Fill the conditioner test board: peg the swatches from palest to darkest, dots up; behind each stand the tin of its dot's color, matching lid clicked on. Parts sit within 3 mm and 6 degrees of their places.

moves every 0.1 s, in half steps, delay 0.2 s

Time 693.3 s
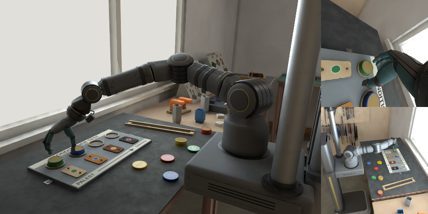C516 R424593448499600500404500471058t513504605i518575606m503574605e521528474

R626500560499510498500
R626500560499510498500
R626500560499510498500
R625500561499510498500
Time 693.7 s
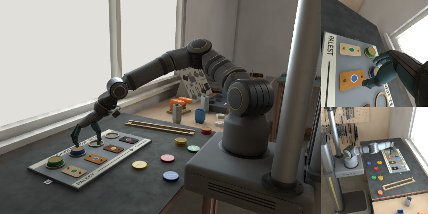C516 R444592458500600500403500477058t513504605i518575606m503574605e537516482

R625498561500510500500
R625498561500508500500
R625500561500508500500
R624500559499508498500
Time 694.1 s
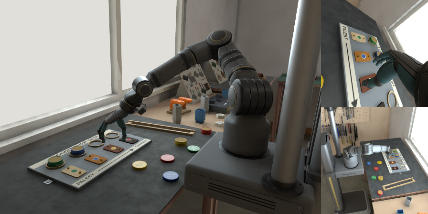C516 R465592468500600500402500483058t513504605i518575606m503574605e556508485

R624500559499510498500
R622500560499510498500
R622500560500510500500
R623500562500510500500
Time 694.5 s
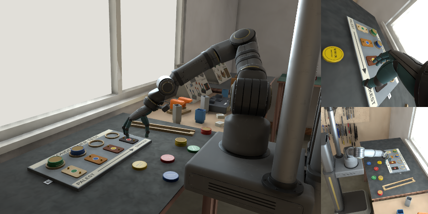C516 R485592477500600500401500488058t513504605i518575606m503574605e577507485

R623500562500510500500
R622502560499510498500e622552444
R617504556499508498500e610554439
R605512552501508497500e585540443
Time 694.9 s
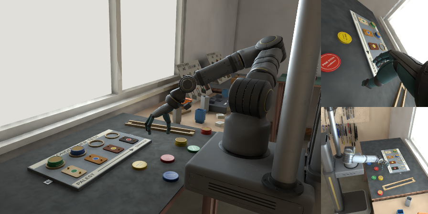C516 R505592487499600500400499493058t513504605i518575606m503574605e599512479

R590524546501506497500e556520453
R567532535501506497500e531510470
R541534522e515508486
R520526509e505506497
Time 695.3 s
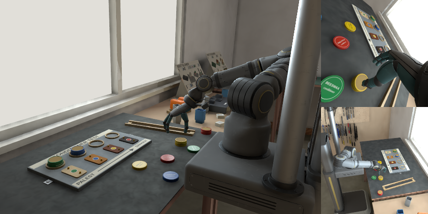C516 R523594496500600500400500498058t513504605i518575606m503574605e614519470

Re500500500
R501506502500500500500
hold
R498500501
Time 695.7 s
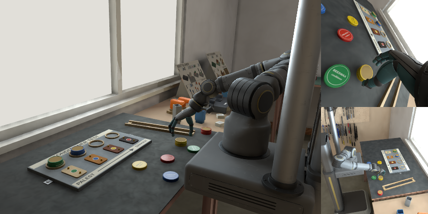C516 R527598497500600500400500499058t513504605i518575606m503574605e616521468

hold
hold
hold
R496500500
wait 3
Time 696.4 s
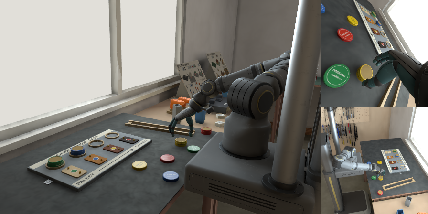C516 R526599498500600500400500499058t513504605i518575606m503574605e616521468

hold
R497506499
R497514499
R497526499
R499534498
R500532500
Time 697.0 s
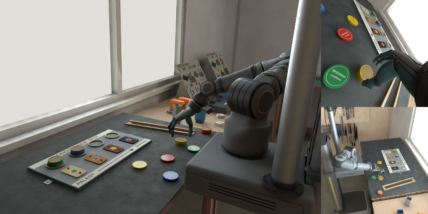C516 R526599497500600500400500499058t513504605i518575606m503574605e616521469

R500526500
R498516501
hold
hold
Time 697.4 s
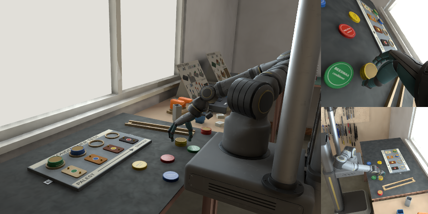C516 R526604497500600500400500499058t513504605i518575606m503574605e615522470

hold
Rt500503500i500498500m500497500
Rt500505500i500493500m500495500
Ri500491500
Rt499504500i500496500m500495500
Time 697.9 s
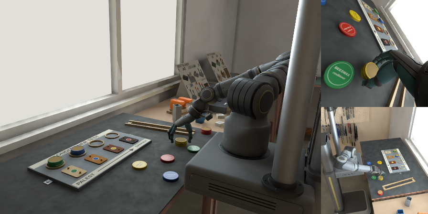C516 R526605497500600500400500499058t513504605i518575606m503574605e615522471

Rt499504500i500496500m500495500
Rt500504500
Rt500504500
Rt500503500
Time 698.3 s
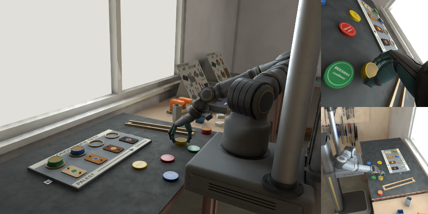C516 R526605497500600500400500499046t513509605i518568606m503568605e615522471

Rt500507499i500495499
Rt501511499i499492499m500497500
R500498500t501510499m500497499
R500490500t501511499i499491499m500495499
R497480499i500491499
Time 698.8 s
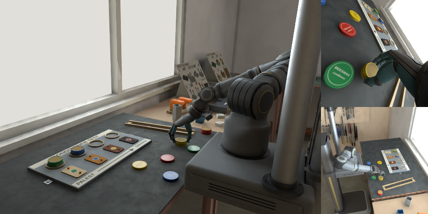C516 R526605497500600500400500499043t512511605i518566605m503566605e615522471

R487460498
R471446498t501512499
R440444494
R408454490
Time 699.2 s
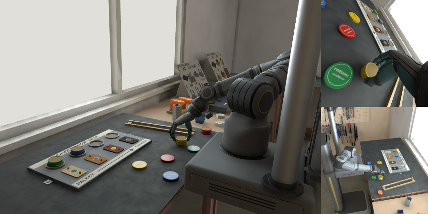C516 R526603497500600500400500499042t513511605i518565605m503565605e615521470

R382470486
R370484484
R365494485
R364498483
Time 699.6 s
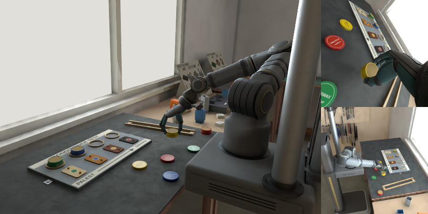C516 R514595496500600500400500499042t513511605i518565605m503565605e606515475

R365500485e371484542
R365500485e372494532
R365500485e374502523
R364500483t500511499i499493499m501497500e376510515
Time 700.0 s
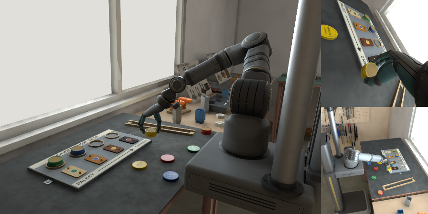C516 R492594493501600500400501499042t513511605i518565605m503565605e585509484

R364498483
R367498484
R372502485
R378506486
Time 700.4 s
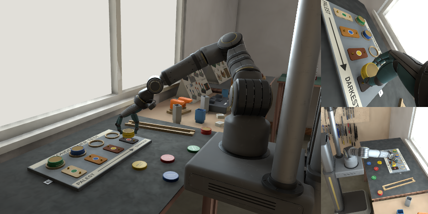C516 R469594490500600500400500499042t512511605i518566605m503565605e565511487

R393512489t501510499i500493499
R411518490m500497499
R440524494
R464524498
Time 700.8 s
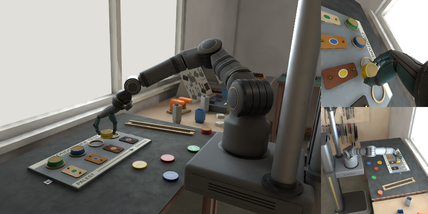C516 R449595488500600500400500499042t512511605i518566605m504565605e547517487

R486518499
Rt501512498i500492499
hold
Rm500496499
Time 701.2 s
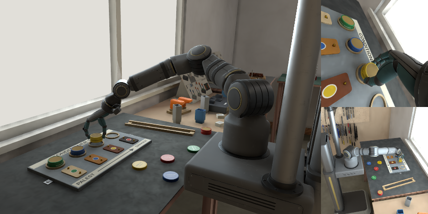C516 R441598487500600500400500499042t513511605i518566605m503565605e539522485

Ri499492499
Rt501511499
hold
hold
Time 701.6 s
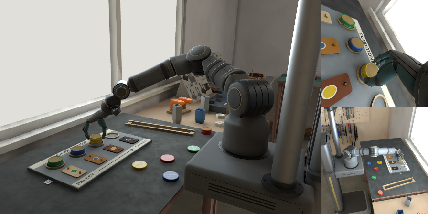C516 R441599487500600500400500499042t513511604i518565605m503565605e539522485

R501498502
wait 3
R502504499
R502508499
R501514497
